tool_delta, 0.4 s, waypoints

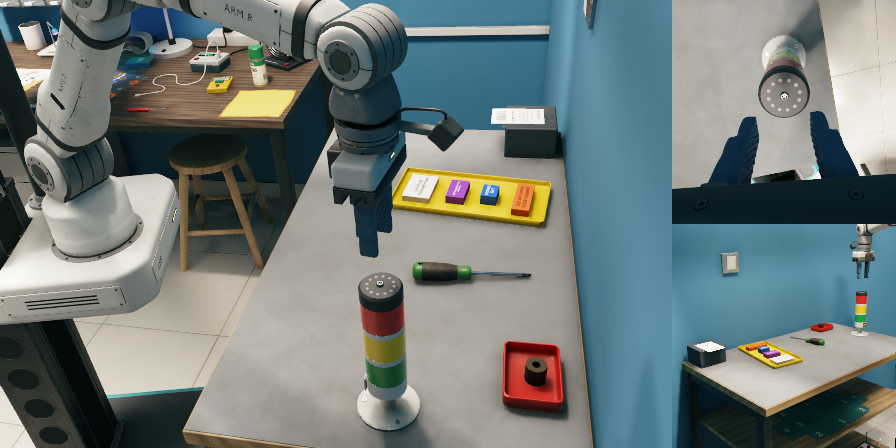R 6 444 618, 0 100 0, -38 0 -93, 40. Camera 748, -5 57 82, 100 9 0

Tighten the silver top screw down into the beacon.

R500500500500500500500
